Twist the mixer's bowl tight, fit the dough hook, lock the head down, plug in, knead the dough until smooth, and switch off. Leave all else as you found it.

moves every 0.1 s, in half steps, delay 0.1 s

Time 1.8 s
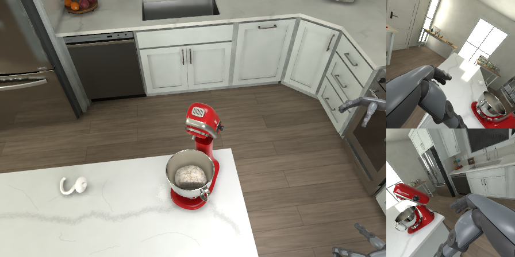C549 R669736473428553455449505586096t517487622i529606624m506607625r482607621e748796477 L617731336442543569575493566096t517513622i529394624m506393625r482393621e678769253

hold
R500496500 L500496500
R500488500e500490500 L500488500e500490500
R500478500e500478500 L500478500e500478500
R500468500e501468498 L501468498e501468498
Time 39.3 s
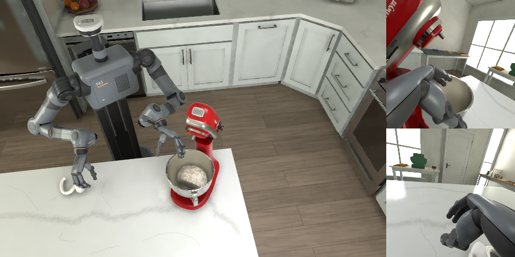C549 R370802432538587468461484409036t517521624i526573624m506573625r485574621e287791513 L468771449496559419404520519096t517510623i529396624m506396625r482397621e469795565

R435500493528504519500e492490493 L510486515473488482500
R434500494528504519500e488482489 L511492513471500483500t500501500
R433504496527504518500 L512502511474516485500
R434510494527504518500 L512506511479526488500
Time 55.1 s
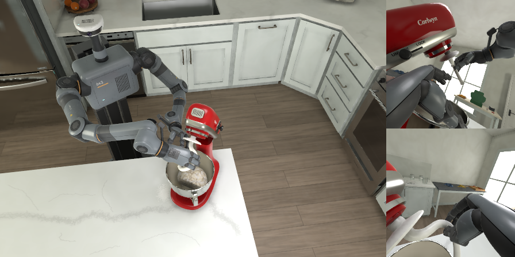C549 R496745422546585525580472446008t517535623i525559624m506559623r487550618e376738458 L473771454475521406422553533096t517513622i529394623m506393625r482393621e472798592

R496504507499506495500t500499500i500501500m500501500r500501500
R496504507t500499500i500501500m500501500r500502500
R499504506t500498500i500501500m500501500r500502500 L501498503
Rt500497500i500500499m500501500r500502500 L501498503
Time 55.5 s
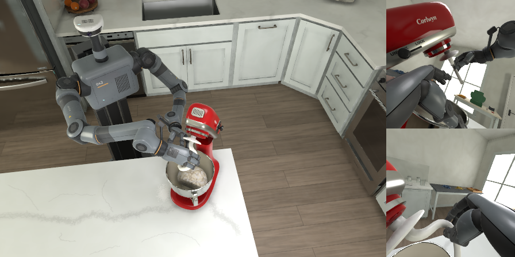C549 R496745422550584522577469444013t517533623i525562625m506562624r487552619e373740457 L473771454474521406422553533096t517513622i529394623m506393625r482393621e472798591

Rt500493500i500504500m500504500r499507501
R499506502500500500500t500489501i501511500m500512500r499517502
R498502499t500485501i502519500m500518500r498522502
R491488495i501514500
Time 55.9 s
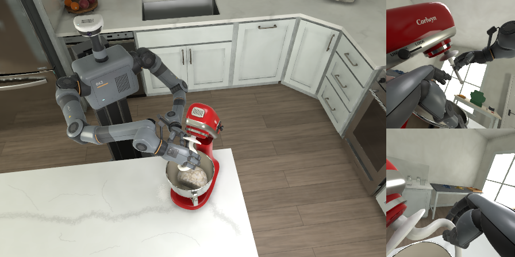C549 R496745423549584522577469444024t517527623i525567625m506567624r486560620e373740457 L473771454474521406422553533096t517513622i529394623m506393625r482393621e472798592

R485474494i500505500m500506500r499510500
R475458490i500498500m500499500e484476491
R468446488
R464442486r500501500
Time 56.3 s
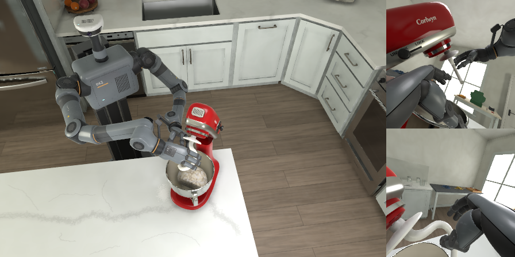C549 R493740421549584522577469444047t516516624i526579625m506580624r485577621e371738456 L473771454474521406422553533096t517513622i529394623m506393625r482393621e471798592

R467444485
R480464491
R492488498
hold
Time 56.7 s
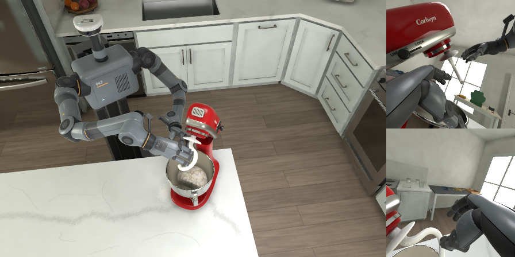C549 R487729418550584522577469444047t516515624i526578625m506578624r485578621e368733455 L473771454474521406422553533096t517513622i529394623m506393625r482393621e471798592

hold
hold
Lt500503499i500496498m500498499
Lt500511495i501488493m500492495r500495498
Lt500519489i502480487m500485490r499487492
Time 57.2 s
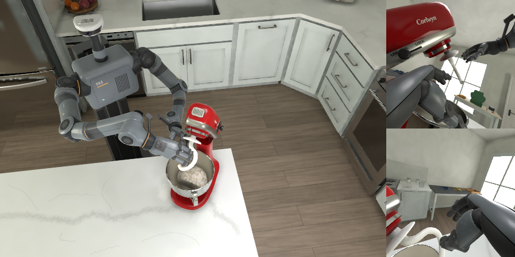C549 R487729418549584522577469444047t516515624i526578625m506578624r485578621e368733455 L473771454474521406422553533096t517513622i529393623m506392625r482393621e471798592

Lt500520487i502479484m500484488r498484489
Lt500514489m500484488r498484488
Lm500489491
Li500497497m500494495r499492493
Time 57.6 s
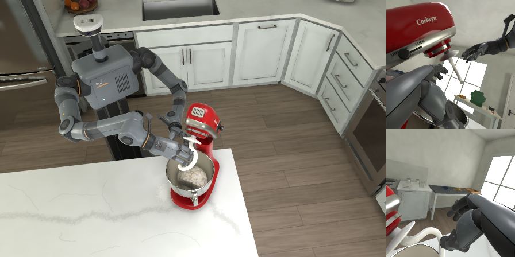C549 R487730418549584522577469444047t516515624i526578625m506578624r485578621e368733455 L473771454474521406422553533096t516534609i531373609m506375612r480378611e471798592

hold
R496502500500502500500 L500498500500498500500t500498501i500502502m500503503r500504503
R472518505499508497500 L501486505498488499500t500494506i499508507m500509508r501511509
R444536509497514494500 L502472513498478499500t500488510i499511510m500512510r501511509
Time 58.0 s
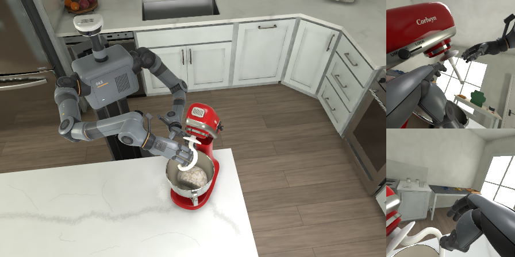C549 R486730419550584522577469444047t516515624i526578625m506578624r485578621e368733455 L473771454475521405421553532096t516536607i532371607m506370608r480371605e471798592

R419550513494520490500 L498460515498470499500t500489508i499512509m500512509e501502487
R406556515493524489500 L497454517498464499500t500495503i499506504m500505504r501505503e492508474
R404560519494524490500 L499454518497462501500t500499501i499505503m500504502r500503502e481514466
R407562521494524490500 L503454518496460500500e474514457
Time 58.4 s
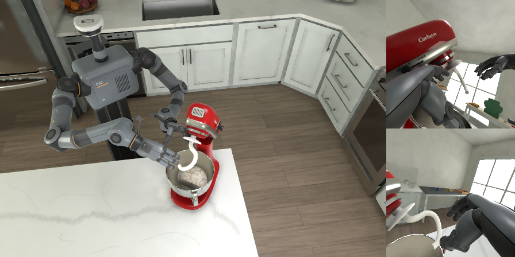C549 R471739420557581510566462435047t516515624i526578625m506578624r485578621e346746450 L474763457495519402417554515096t517525616i530383617m506383619r481382614e471799589

R410562520494524490500 L506454517497460498500r500501501
R408562519492522491500 L508450518497460498500t500499500
R409560522492524491500 L509444521497460498500t500498500
R413560524494524490500 L516440525495460497500t500497500
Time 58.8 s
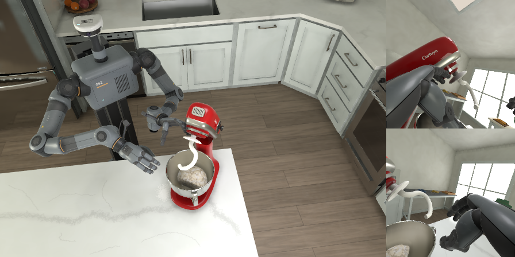C549 R451752423564577495550454427047t516515624i526578625m506578624r485578621e324759455 L475755460522518404416553490096t517525616i529391621m506392621r481388617e464802579

R414560525494524490500 L521438531496458495500t500499500i501493497m500491498
R419560525492524491500 L526446527498458496500t500499500i500495498m500489498r499487495e489486436
R418562522492524491500 L526446527498458496500m500486497r498481494
R417564519493524492500 L527452518498460496500i500498499m500484496r498477492e505470436
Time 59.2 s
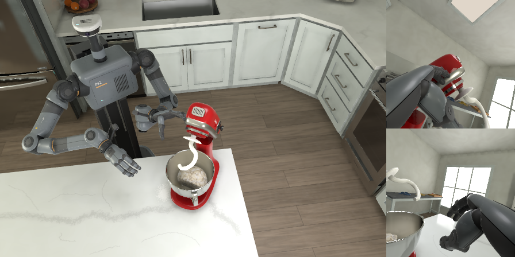C549 R430765427568571480532447422047t516515624i526578625m506578624r485578621e306773468 L475743464550515414423554465096t517522617i530387619m506394621r483400621e458802564

R415566516493526492500e435552601 L522454510498462499500m500492498e517460438
R411566511493526492500e439548615 L515454506498464499500m500495498r499490495e510458439
R408564512494526490500e449548628 L509454508498464499500m500499500r500501501
R405562512494526490500e462542635 L501454510498466496500m500503501r501505503
